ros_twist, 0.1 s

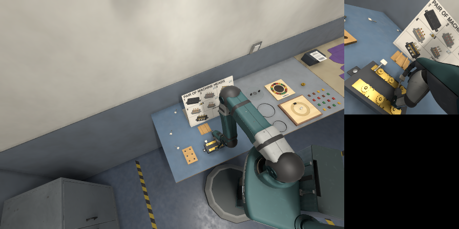R 289 -243 37, 0 4 -100, 62 -78 -3, 24, tips 17 20 107, 17 74 107, 6 45 63. Base. Camera 337 202 1205, 25 -43 -87, -95 -29 -13

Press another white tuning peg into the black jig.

twist: {linear: {x: 0.000, y: 0.000, z: 0.000}, angular: {x: 0.00, y: 0.00, z: 0.00}}
gripper: {position: 0.009}
thumb: {thumb_x: 0.000, thumb_y: 0.000, thumb_z: 0.000}
index: {index_x: 0.000, index_y: 0.000, index_z: 0.000}
middle: {middle_x: 0.000, middle_y: 0.000, middle_z: 0.000}
cmd_vel: {linear: {x: 0.000, y: 0.000}, angular: {z: 0.00}}
